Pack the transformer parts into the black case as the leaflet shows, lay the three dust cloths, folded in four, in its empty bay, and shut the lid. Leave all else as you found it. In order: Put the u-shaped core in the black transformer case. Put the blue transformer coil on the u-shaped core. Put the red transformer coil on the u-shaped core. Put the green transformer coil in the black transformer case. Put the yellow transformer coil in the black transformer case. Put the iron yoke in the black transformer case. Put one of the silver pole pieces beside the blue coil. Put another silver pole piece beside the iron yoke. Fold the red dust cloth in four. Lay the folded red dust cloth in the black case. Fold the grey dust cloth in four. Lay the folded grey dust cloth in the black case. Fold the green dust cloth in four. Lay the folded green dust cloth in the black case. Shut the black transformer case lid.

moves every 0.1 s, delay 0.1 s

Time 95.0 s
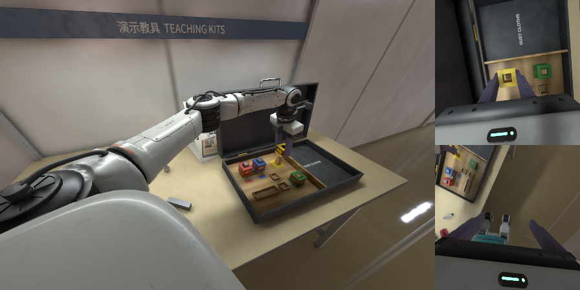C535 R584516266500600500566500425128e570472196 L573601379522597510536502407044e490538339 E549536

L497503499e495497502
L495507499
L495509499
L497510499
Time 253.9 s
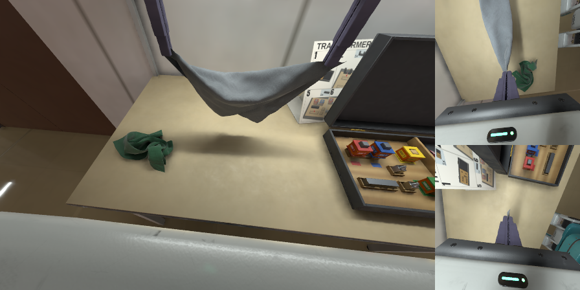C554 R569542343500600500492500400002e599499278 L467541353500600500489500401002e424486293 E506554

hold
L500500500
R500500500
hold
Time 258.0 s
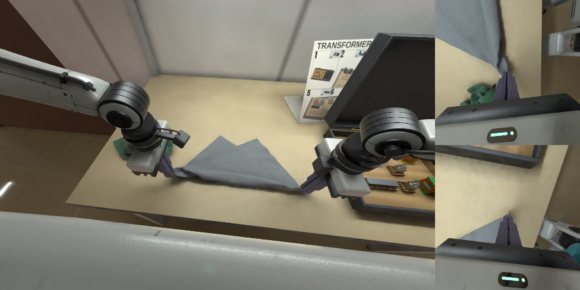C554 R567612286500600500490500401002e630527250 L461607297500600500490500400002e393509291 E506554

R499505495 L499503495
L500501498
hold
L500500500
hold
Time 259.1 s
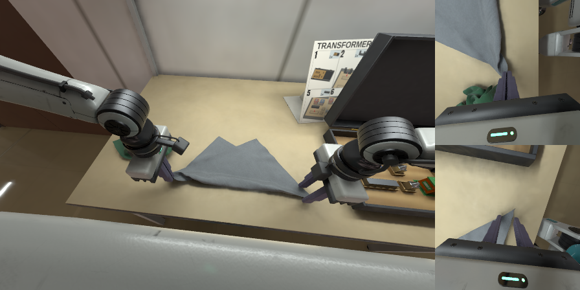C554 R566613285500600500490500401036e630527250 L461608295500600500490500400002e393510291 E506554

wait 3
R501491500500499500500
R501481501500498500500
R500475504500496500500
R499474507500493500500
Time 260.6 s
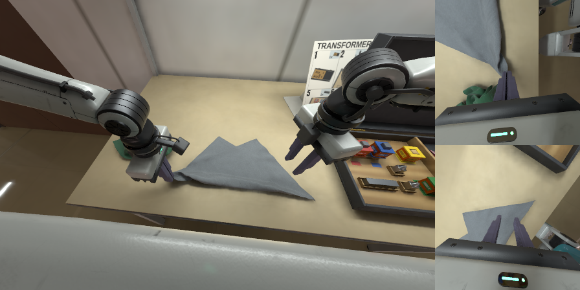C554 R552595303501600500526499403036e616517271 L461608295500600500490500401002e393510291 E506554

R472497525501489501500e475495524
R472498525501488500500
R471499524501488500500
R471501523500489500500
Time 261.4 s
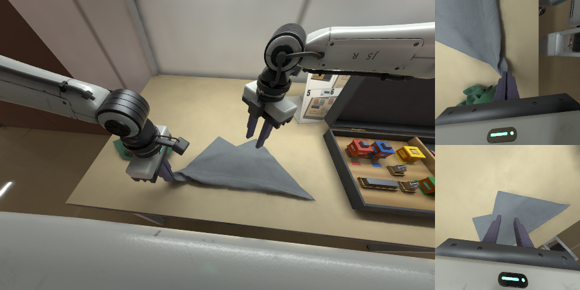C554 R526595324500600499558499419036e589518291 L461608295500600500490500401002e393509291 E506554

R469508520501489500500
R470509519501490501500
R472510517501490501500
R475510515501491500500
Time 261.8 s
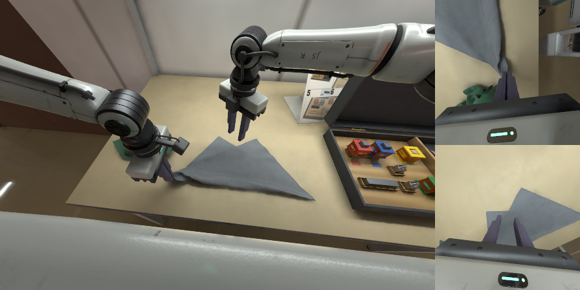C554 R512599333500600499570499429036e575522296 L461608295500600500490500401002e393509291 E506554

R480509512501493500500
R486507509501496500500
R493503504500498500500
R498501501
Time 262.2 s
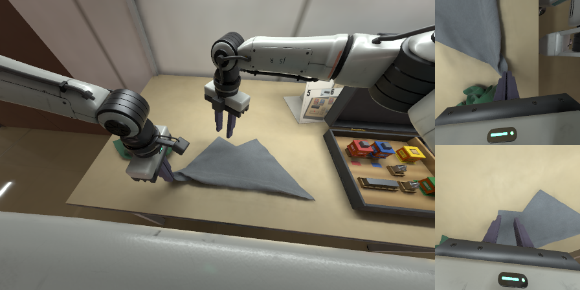C554 R504602338501600500577499436036e567525298 L461608295500600500490500401002e393510291 E506554

hold
hold
hold
R500508501
R499517501
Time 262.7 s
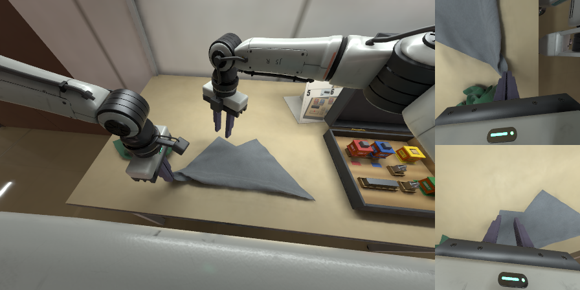C554 R504602338500600500577499436036e566526298 L461608295500600500490500401002e393510291 E506554

R499521500
R499520500500499501500e498507501
R499520501
R499519501
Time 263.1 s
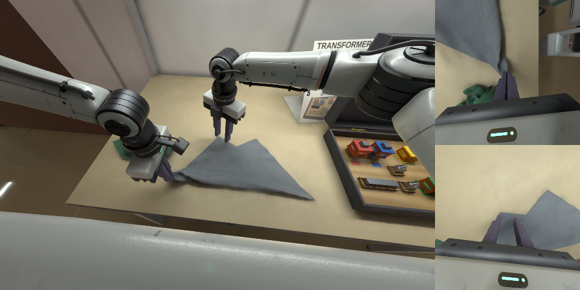C554 R504611338500600499577500437036e565530298 L461608295500600500490500401002e393510291 E506554

R499512500
R500503500
hold
hold
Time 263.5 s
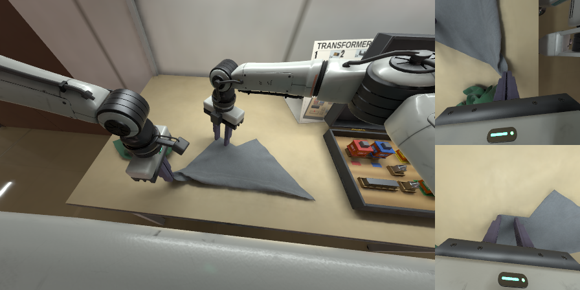C554 R503616338500600500577500437036e565531298 L461608295500600500490500401002e393510291 E506554

hold
R500501500
R500502500
hold
R500502500
R500503500
hold
hold
R500503500500500500493
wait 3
R500502500500500500493
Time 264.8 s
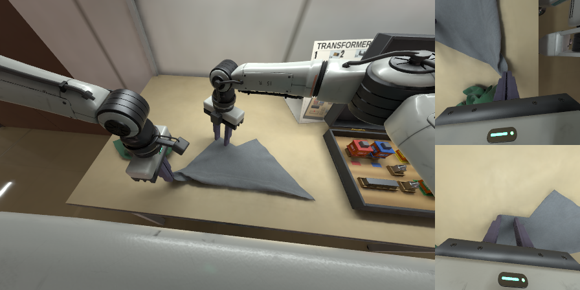C554 R503616338500600500577500437029e565531299 L461608296500600500490500401002e393510291 E506554

hold
R500503500500500500493
hold
R500503499500500500494
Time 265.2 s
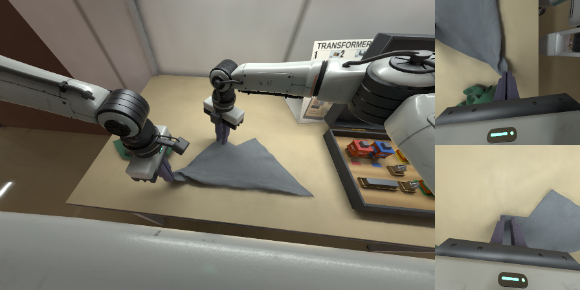C554 R503616338500600500577500437016e565531299 L461608296500600500490500401002e393510291 E506554

hold
R501503499500500500496
hold
R500503500500500500497
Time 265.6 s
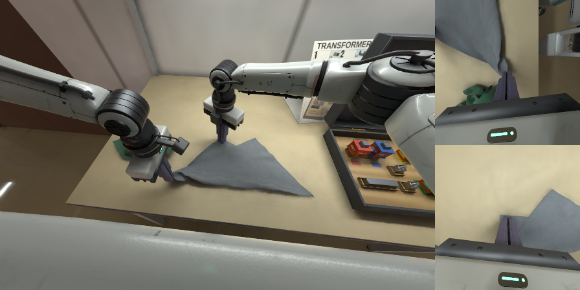C554 R503616338500600500577501437004e565531298 L461608296500600500490500401002e393510291 E506554

hold
hold
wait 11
R501496499
R501491499499499499500
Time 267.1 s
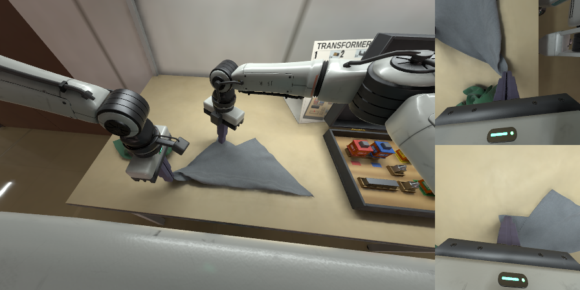C554 R504615338500600500577500437000e566531298 L461608295500600500490500401002e393510291 E506554

R500492500
hold
R500499500
hold
R500499500500500500540
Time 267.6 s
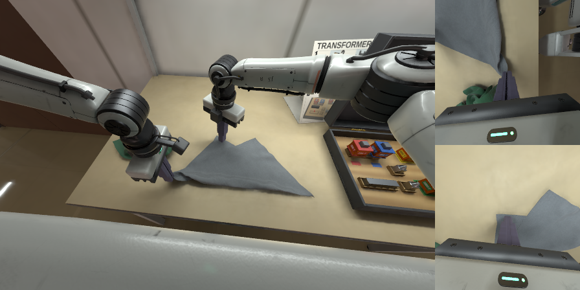C554 R504613338501600500578499437000e565530298 L461608295500600500490500401002e393509291 E506554

R501496500500501500540
R501493499500501501540
R501492499500500501540
R501492499501500500540
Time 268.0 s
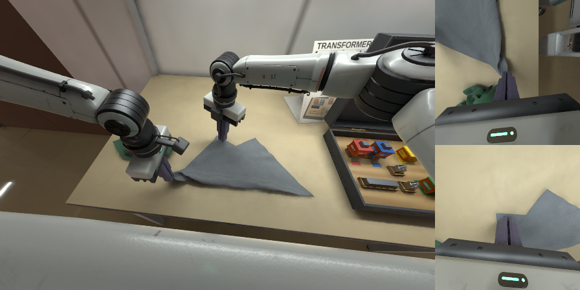C554 R504610338500600500577500437025e566528298 L461608295500600500490500401002e393510291 E506554

R500495499
R500498500500500500500
hold
hold
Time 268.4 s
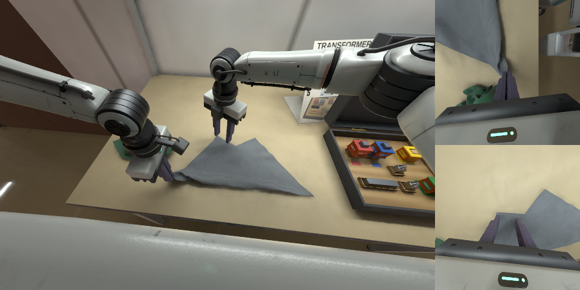C554 R504609337500600500577500437044e567527298 L461608295500600500490500400002e393509291 E506554

hold
R499507501500498500500
R498513501500497500500
R498515501500496500500
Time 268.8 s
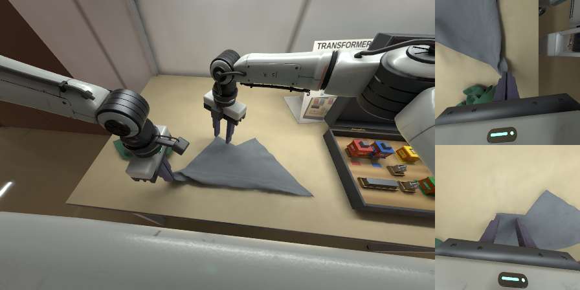C554 R504612338500600500579500438044e566529298 L461608295500600500490500400002e393510291 E506554

R498514501500496500500
R499508501
hold
hold
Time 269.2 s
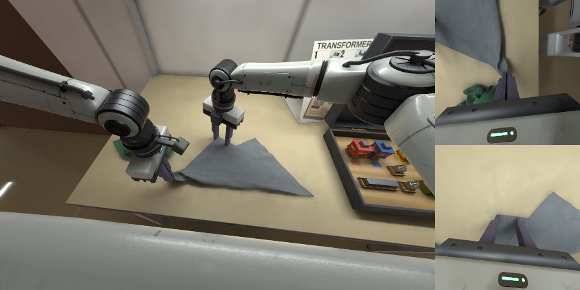C554 R503615338500600500581500441044e565531298 L461608295500600500490500401002e393510291 E506554

R500501500
hold
R500502500
R500502499
hold
R500503500
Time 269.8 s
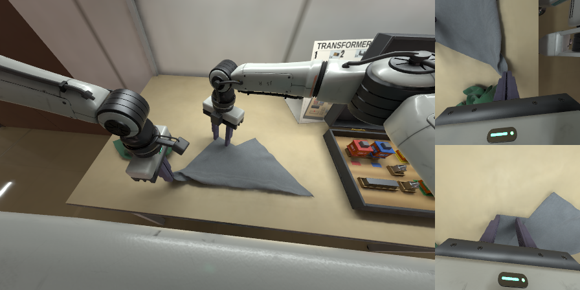C554 R503616338500600500581500441044e565532299 L461608296500600500490500401002e393510291 E506554

hold
hold
R500503500500500500493
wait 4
R500503500500500500493
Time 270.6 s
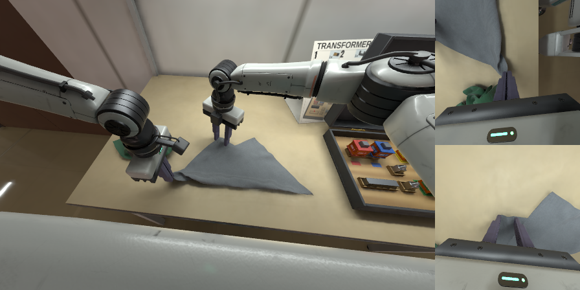C554 R503616338500600500581500441037e565532299 L461608296500600500490500401002e393510291 E506554

hold
R500503500500500500493
hold
R500503499500500500493
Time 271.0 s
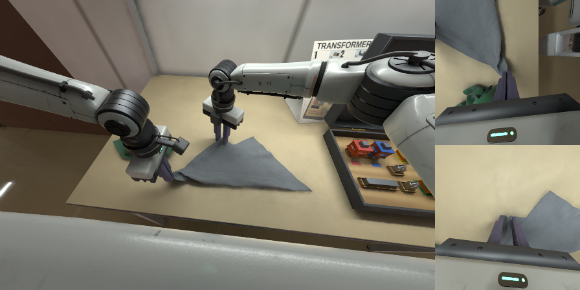C554 R503616338500600500581500441023e565532299 L461608296500600500490500401002e393510291 E506554

hold
R500503500500499500493
hold
R500503500499500500497
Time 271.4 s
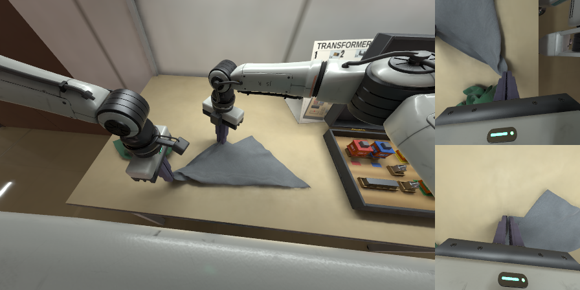C554 R503616338500600501581500442009e565531299 L461608296500600500490500401002e393510291 E506554

hold
R501503499500500500497
hold
hold
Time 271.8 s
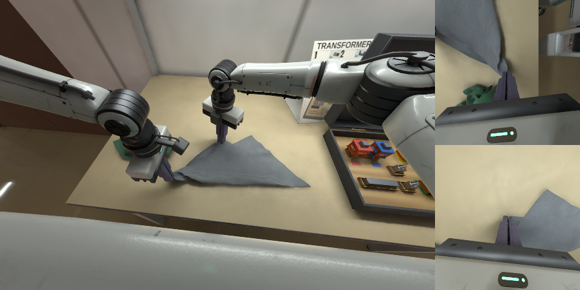C554 R503616338500600500581500442003e565532299 L461608296500600500490500401002e393510291 E506554

R500504500
hold
hold
R501503500
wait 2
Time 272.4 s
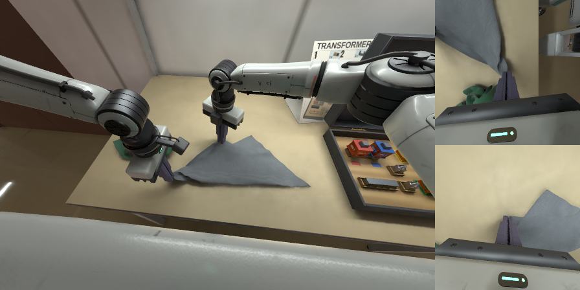C554 R503616338500600500581500442003e565532299 L461608296500600500490500401002e393510291 E506554

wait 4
R503497499500503500500 L501494503
R506491499500505500500 L503487506
R509482499500507500500 L505481509500500501500
R512476498500509500500 L506477510
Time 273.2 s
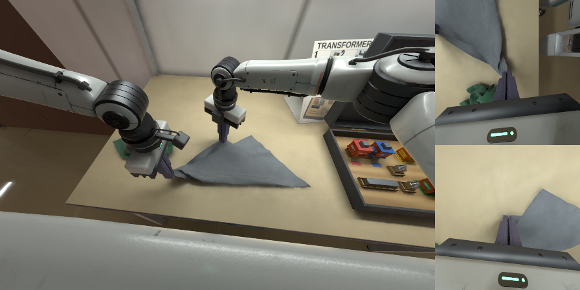C554 R505612338500600500577500436003e568529298 L462603298500600500490500401002e393507290 E506554

R513474499499509500500 L506474512
R512475499499509500500 L507475512
R512476499500510500500 L507476512
R513475499500510499500 L507476512
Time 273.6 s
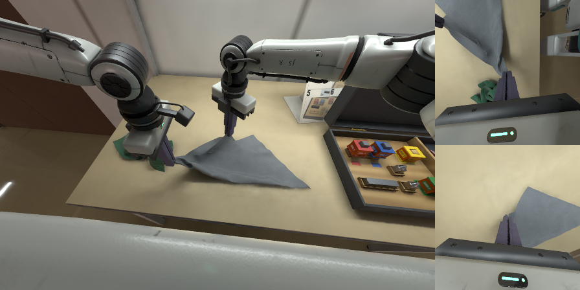C554 R511600337500600500567501426003e574523296 L465592303499600500490500401002e395503290 E506554

R514475499499509500500 L507475513e507488498
R514476500499509500500 L507475514e507487498
R514476501500509500500 L507476514
R514476500500509500500 L507476513
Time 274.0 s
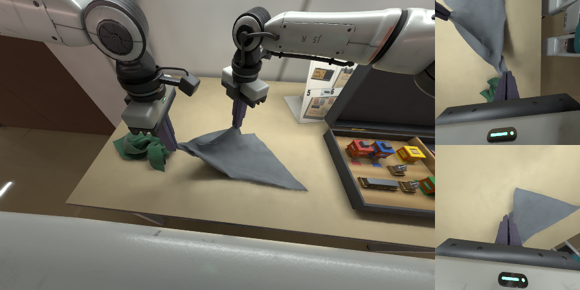C554 R517589337500600500556500417003e579517294 L468580309499600500490500401002e398498289 E506554

R514476500500509500500 L508476513
R514476501500509499500 L508476514
R514476501500509499500 L507477514
R515476501500509500500 L507477514
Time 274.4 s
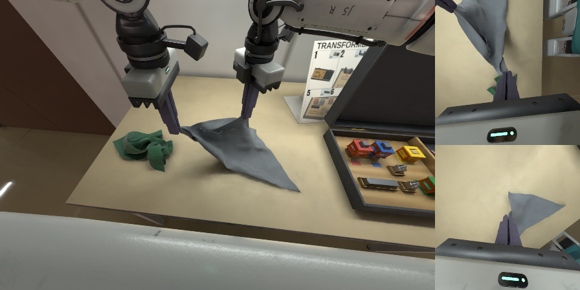C554 R524578337500600500544500410003e583512292 L472570315499600500490500401002e402495290 E506554

R515477501500509500500 L508477514e512490501
R515476502500509500500 L508476514e513489500
R514476501499509500500 L508476515e513491501
R514476501499509500500 L508477515
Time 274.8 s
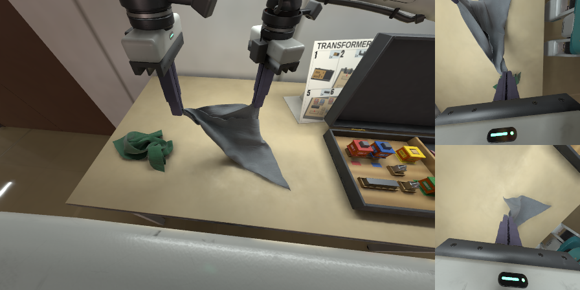C554 R530568338500600500531500405003e587507289 L475559321499600500490500401002e407491291 E506554

R515477502500509499500 L508477514
R514476501500509499500 L508477514
R514476501500509500500 L508477514
R514476502500508500500 L508477514
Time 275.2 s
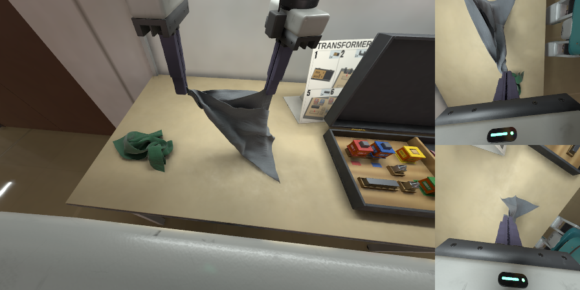C554 R536557339500600500518500402003e588503286 L479549328499600500490500401002e414489292 E506554

R514476502500507500500e501487493 L509477515e519492501
R513475501500506500500 L509477515e520491500
R513475501500506500500 L508477515
R513476502500506500500 L508477514
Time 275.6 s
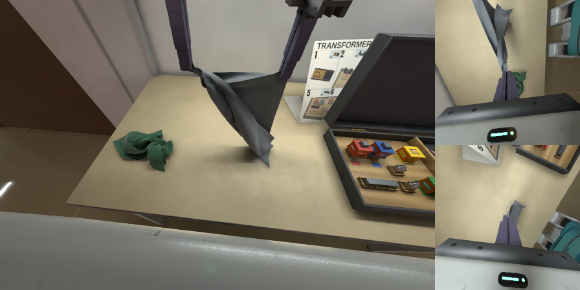C554 R542546339500600500508500400003e589498283 L483538334499600500490500401002e423486293 E506554

R513476502500506499500 L509478515
R513475501500506499500 L509478515
R513475502500506499500e494485493 L509477515
R513476502500506500500e493483492 L509477515
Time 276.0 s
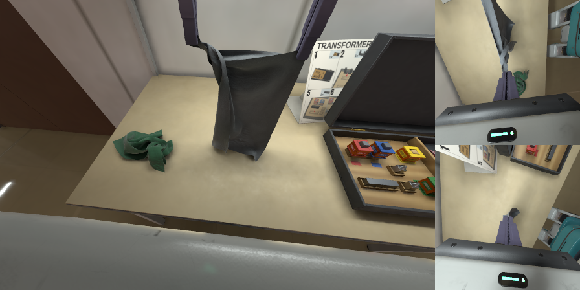C554 R548535340500600500499500400003e587493281 L487528341500600499490499401002e434485294 E506554

R512478502500506500500e493485492 L508480514
R510480502501505500500e492487494 L507482513
R508484501500504499500e492491496 L505486511
R507488500500503499500 L504489507e527500495
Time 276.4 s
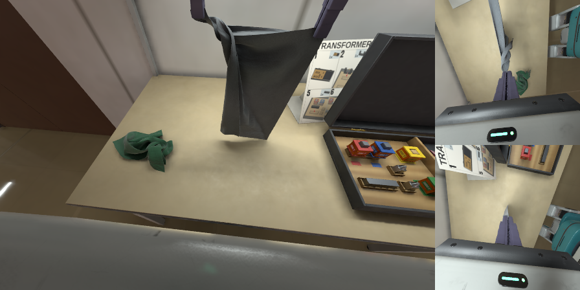C554 R553526341500600500491500400003e584487278 L490520346500600500490500401002e449485294 E506554

R503494501 L502494504
hold
R500500500
hold
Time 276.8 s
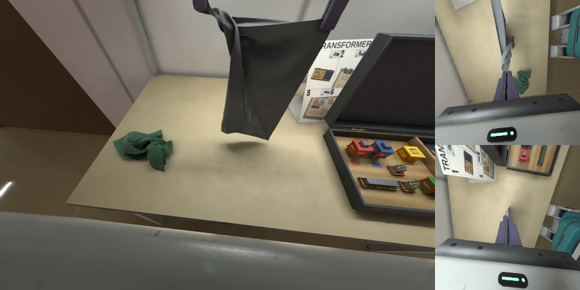C554 R553524341500600500490500400003e583486278 L491518347499600500490500401002e453485292 E506554

hold
hold
hold
hold
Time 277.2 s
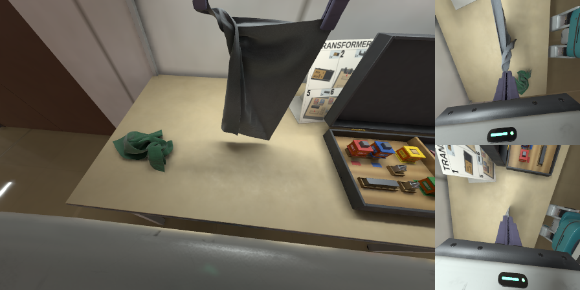C554 R554524341500600500490500400003e583486278 L491518347499600500490500401002e453485293 E506554

hold
hold
hold
hold
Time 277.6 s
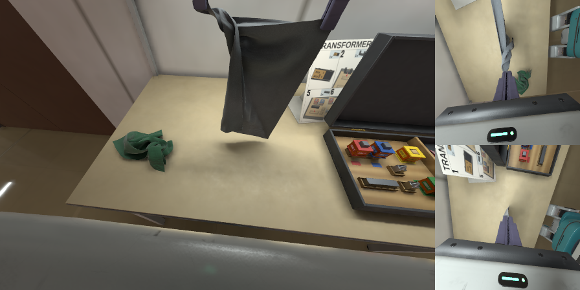C554 R554524341500600500490500400003e583486278 L491518347499600500490500401002e453485293 E506554

hold
hold
hold
hold
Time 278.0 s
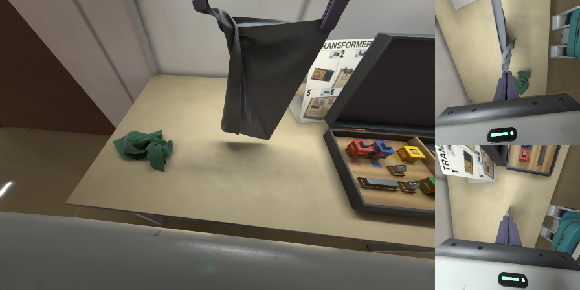C554 R554524341500600500490500400003e583486278 L491518347499600500490500401002e453485293 E506554

hold
hold
hold
hold
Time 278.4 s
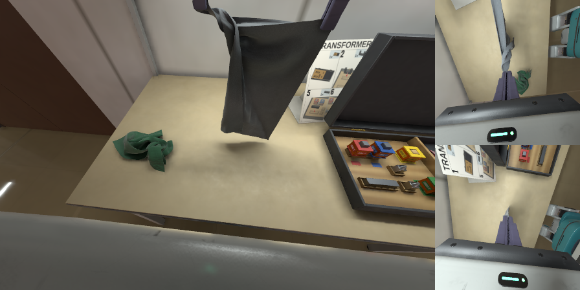C554 R554524341500600500490500400003e583486278 L491518347499600500490500401002e453485293 E506554

hold
hold
hold
hold
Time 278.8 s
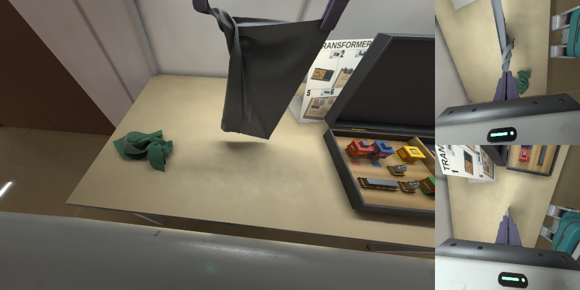C554 R554524341500600500490500400003e583486278 L491518347499600500490500401002e453485293 E506554

hold
hold
hold
hold
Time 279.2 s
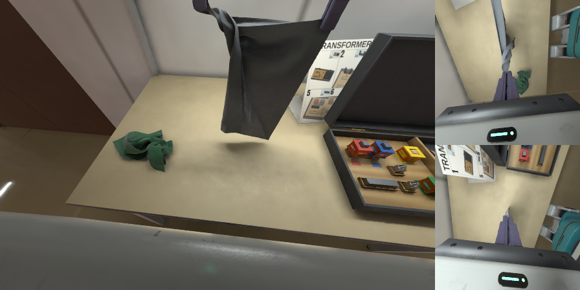C554 R554524341500600500490500400003e583486278 L491518347499600500490500401002e453485293 E506554

hold
hold
hold
hold
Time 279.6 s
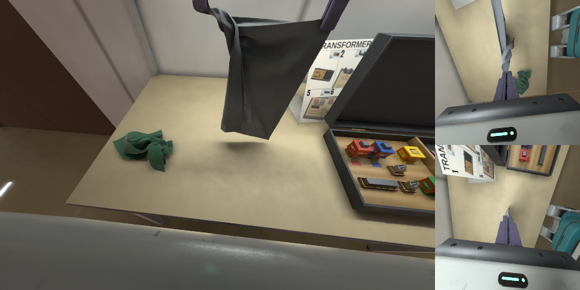C554 R554524341500600500490500400003e583486278 L491518347499600500490500401002e453485293 E506554

hold
hold
hold
hold
hold
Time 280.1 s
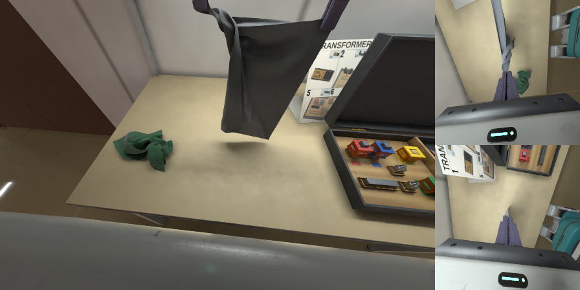C554 R554524341500600500490500400003e583486278 L491518347499600500490500401002e453485293 E506554

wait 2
E500499
E500484
E500459
E500435
E500429
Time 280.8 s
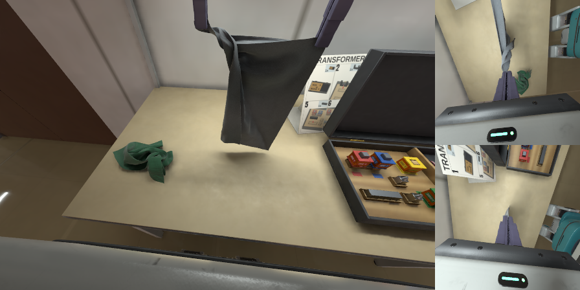C546 R554527339500600500490500400003e583489276 L491521345499600500490500401002e453488290 E506546

E500445
hold
hold
hold
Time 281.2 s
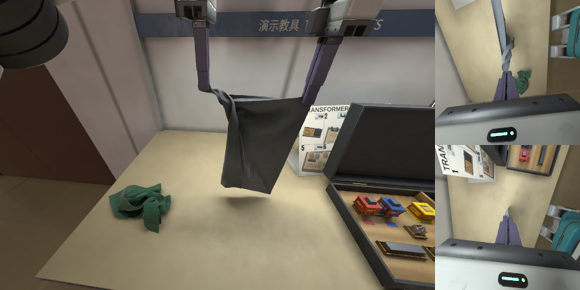C536 R553531337500600500490500400003e583493274 L491525343499600500490500401002e453492288 E506536

hold
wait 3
E500501
E500514
E500539
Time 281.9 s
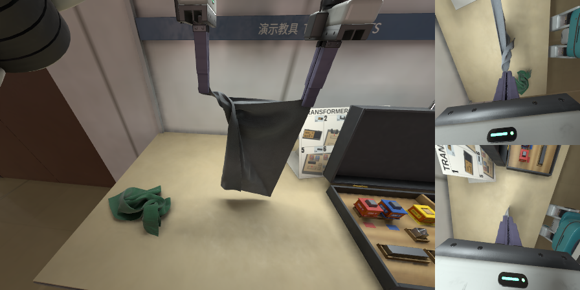C536 R553531337500600500490500400003e583493274 L491525343499600500490500401002e453492289 E506536

E500563
E500572
E500557
hold
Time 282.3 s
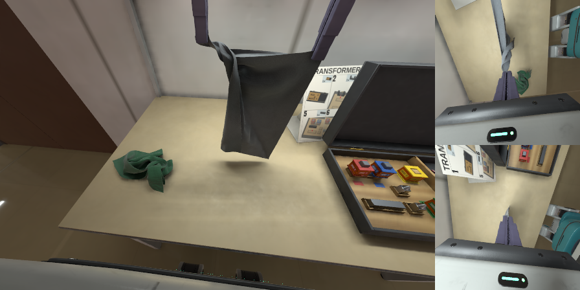C552 R554525340500600500490500400003e583487278 L491519347499600500490500401002e453486292 E506552

hold
hold
hold
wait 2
R500501500
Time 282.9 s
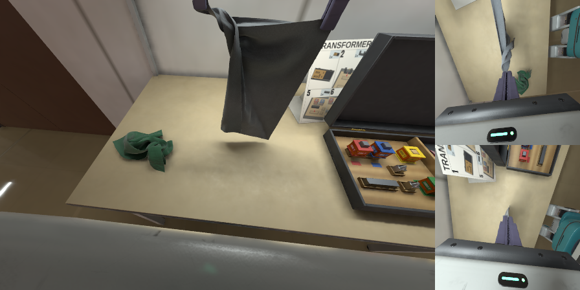C554 R554524341500600500490500400003e583486278 L491518347499600500490500401002e453485293 E506554

R500504498 L499503498501502500500
R499508495 L499506496501505500500
R498511491 L499509493501509500500
R499514489 L499512491502511501500
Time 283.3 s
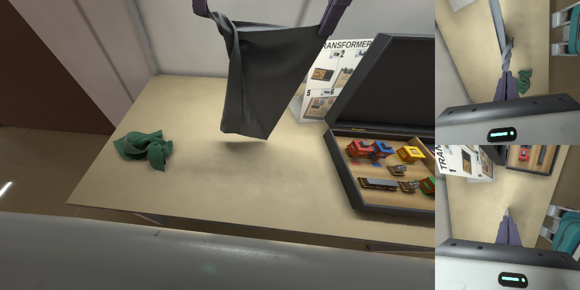C554 R553528339501600500490500401003e587487277 L490521346499600502482501402002e446484292 E506554

R498516488 L499513490503511500500
R498516488 L500513489502511500500
R498515488 L499514489502512500500e480497497
R499516488 L499514490502512500500e481497497
